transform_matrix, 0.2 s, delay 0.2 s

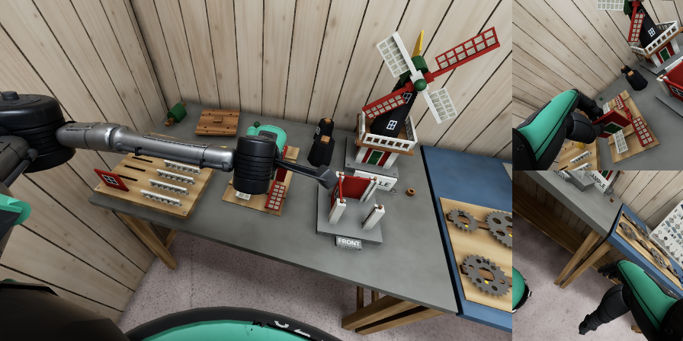R 116 -449 797, 1 1 -100, 100 0 1, 96, tips 15 -12 123, 21 106 124, 4 106 125, -13 107 122, -28 104 102. L 422 96 1080, 28 12 -95, -96 -3 -28, 1, tips 15 -37 124, 24 -53 125, 6 -53 125, -10 -42 56, -22 -41 51. Base. Head 17 49. Camera 80 23 1455, 62 19 -76, 30 -96 0
right matrix: -0.004 1.000 0.009 0.116 1.000 0.004 0.009 -0.449 0.009 0.009 -1.000 0.797; gripper: 0.096; thumb: 0.015 -0.012 0.123; index: 0.021 0.106 0.124; middle: 0.004 0.106 0.125; ring: -0.013 0.107 0.122; little: -0.028 0.104 0.102
left matrix: 0.065 -0.958 0.279 0.422 -0.993 -0.034 0.116 0.096 -0.101 -0.284 -0.953 1.080; gripper: 0.001; thumb: 0.015 -0.037 0.124; index: 0.024 -0.053 0.125; middle: 0.006 -0.053 0.125; ring: -0.010 -0.042 0.056; little: -0.022 -0.041 0.051
base: 0.000 0.000 0.000
head: 0.300 0.852

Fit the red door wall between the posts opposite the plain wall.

right matrix: -0.004 1.000 0.010 0.115 1.000 0.004 0.010 -0.449 0.010 0.010 -1.000 0.797
left matrix: 0.082 -0.940 0.331 0.424 -0.989 -0.035 0.145 -0.009 -0.125 -0.339 -0.933 1.081; gripper: 0.000; thumb: 0.018 -0.057 0.117; index: 0.021 -0.043 0.121; middle: 0.006 -0.044 0.120; little: -0.021 -0.041 0.051
head: 0.298 0.850
